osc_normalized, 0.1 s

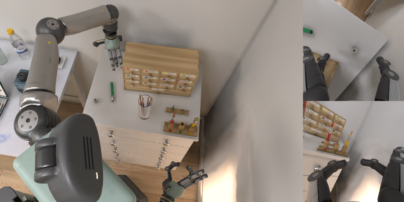R 399 -159 88, 95 30 8, 22 -84 50, 32, tips 0 -25 129, 23 99 132, 0 24 131, -23 101 131. L 587 509 69, 0 0 -100, 47 88 0, 121, tips 0 70 145, 23 -101 130, 0 -69 147, -23 -100 131. Base. Camera 86 -195 1125, 37 30 -88, 70 -71 5

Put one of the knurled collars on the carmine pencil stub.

[0.000, 0.000, 0.000, 0.000, 0.000, 0.000, 0.49, 0.000, 0.000, 0.000, 0.000, 0.000, 0.000, 0.000, 0.000, 0.000, 0.000, 0.000, 0.000, -0.010, 0.000, -0.001, 0.000, 0.000, 0.000, -0.64, 0.000, -0.026, 0.001, 0.000, 0.000, 0.000, 0.000, 0.018, 0.000, 0.000, 0.000, 0.000, 0.000, 0.000, 0.000]
